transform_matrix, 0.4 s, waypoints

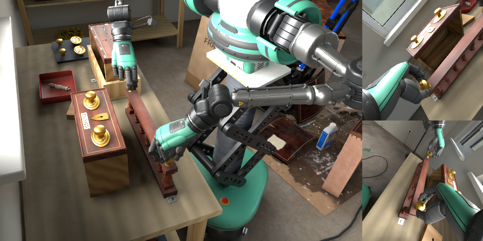R 445 -61 141, 1 0 -100, 34 94 1, 21, tips 15 28 124, 24 64 126, 7 63 125, -10 41 57, -22 42 51. L 508 283 139, 1 0 -100, -87 50 -1, 21, tips 15 -28 124, 24 -64 125, 6 -65 125, -10 -41 57, -22 -41 51. Camera 838 775 773, -45 -61 -65, -83 55 6
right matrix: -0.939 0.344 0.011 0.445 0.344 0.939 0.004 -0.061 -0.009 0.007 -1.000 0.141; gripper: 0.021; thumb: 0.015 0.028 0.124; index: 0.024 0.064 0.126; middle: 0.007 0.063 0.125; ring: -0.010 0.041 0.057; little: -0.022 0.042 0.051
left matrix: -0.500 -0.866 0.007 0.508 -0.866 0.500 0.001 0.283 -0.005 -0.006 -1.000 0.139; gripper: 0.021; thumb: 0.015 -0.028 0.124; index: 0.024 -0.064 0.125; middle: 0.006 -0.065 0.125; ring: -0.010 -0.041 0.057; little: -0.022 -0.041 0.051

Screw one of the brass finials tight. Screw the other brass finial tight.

right matrix: -0.682 0.731 0.011 0.443 0.731 0.682 0.000 -0.061 -0.008 0.008 -1.000 0.141; gripper: 0.006; thumb: 0.019 0.045 0.119; index: 0.022 0.051 0.122; middle: 0.006 0.055 0.122; ring: -0.011 0.042 0.056
left matrix: -0.839 -0.544 0.002 0.508 -0.544 0.839 0.000 0.282 -0.002 -0.001 -1.000 0.139; gripper: 0.006; thumb: 0.017 -0.046 0.118; index: 0.022 -0.056 0.123; middle: 0.006 -0.056 0.122; ring: -0.011 -0.042 0.056; little: -0.022 -0.042 0.051
